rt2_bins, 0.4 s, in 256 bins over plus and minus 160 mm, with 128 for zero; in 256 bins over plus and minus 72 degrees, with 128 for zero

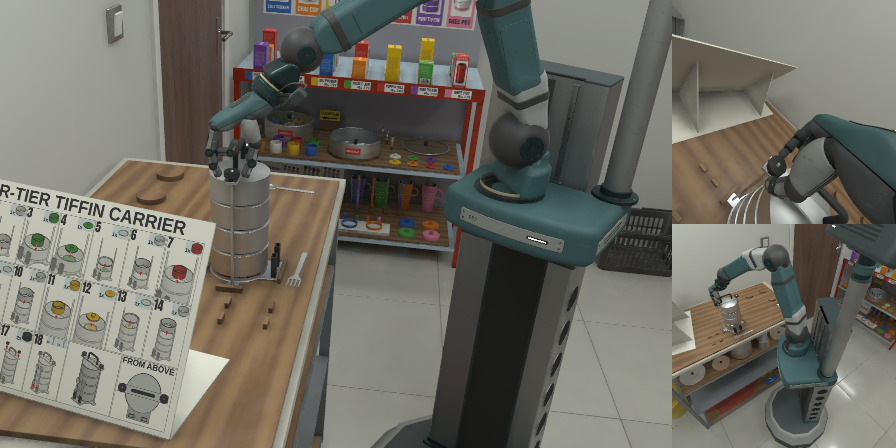R 499 -337 1148, 10 7 -99, 66 -75 1, 19, tips 15 23 124, 15 70 125, 6 43 73. Base. Camera 1325 459 1620, -74 -51 -45, -59 80 6

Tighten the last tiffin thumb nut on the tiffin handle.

0 129 131 128 95 159 181 206 128 128 128 128 128 128 128 128 128 128 128 128
